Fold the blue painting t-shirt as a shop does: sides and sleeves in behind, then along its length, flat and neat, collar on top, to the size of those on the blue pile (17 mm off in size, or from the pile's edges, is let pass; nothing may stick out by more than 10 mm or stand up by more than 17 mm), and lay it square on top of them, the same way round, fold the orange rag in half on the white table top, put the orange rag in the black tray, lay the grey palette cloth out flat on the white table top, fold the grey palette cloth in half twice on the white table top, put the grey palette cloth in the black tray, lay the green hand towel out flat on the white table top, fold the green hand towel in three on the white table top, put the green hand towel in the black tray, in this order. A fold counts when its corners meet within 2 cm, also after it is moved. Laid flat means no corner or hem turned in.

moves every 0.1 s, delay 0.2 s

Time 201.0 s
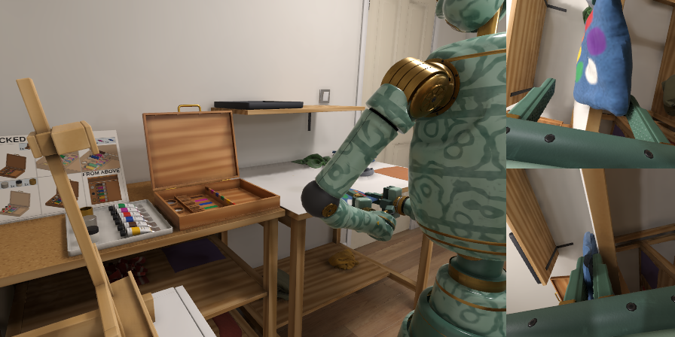C513 R612591536441504581502600497008e688544527 L585592516480505598501600495092e544556426

L498500507500487500500
L497500507500487500500
L498500505500490500500
L499500502
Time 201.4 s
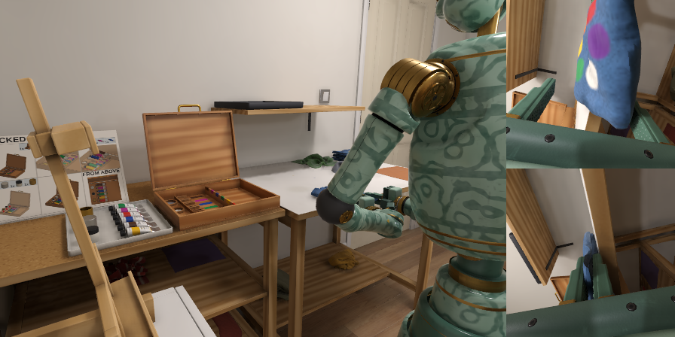C513 R612591536441504581502600497008e688544527 L584592519461504592502600496092e553562428

hold
hold
hold
hold
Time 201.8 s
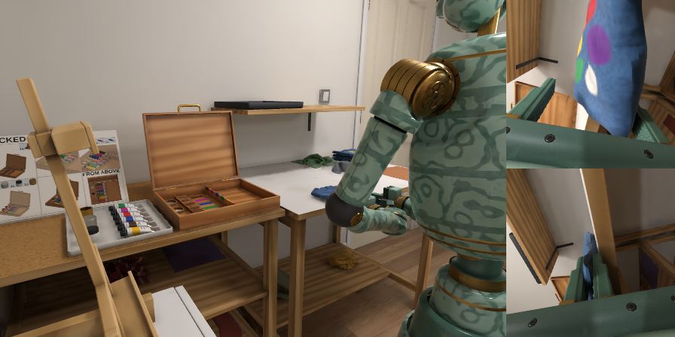C513 R612591536441504581502600497008e688544527 L583593521453504588502600496092e558563428

hold
L501499501
hold
hold
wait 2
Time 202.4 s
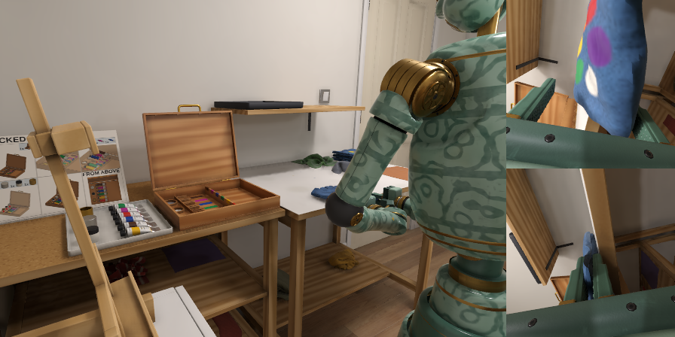C513 R612591536441504581502600497008e688544527 L584592521453504588502600496092e558563429

hold
L500499498501500500460
L501498497501500500460
L501497496500500500460
L501497496500500500462
L501497496
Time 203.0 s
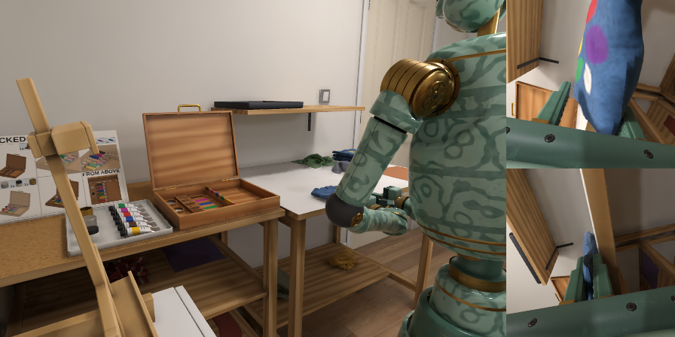C513 R612591536441504581502600497008e688544527 L584592520453503588502600497044e558563428

L501497497
L501498498
hold
hold
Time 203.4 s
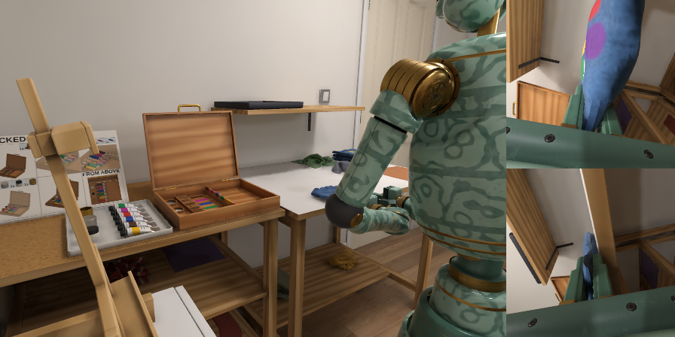C513 R612591536441504581502600497008e688544527 L584591519453503588502600497016e558564427

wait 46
L500500500500500500492
L500500500500500500492
hold
L500499499500500501495
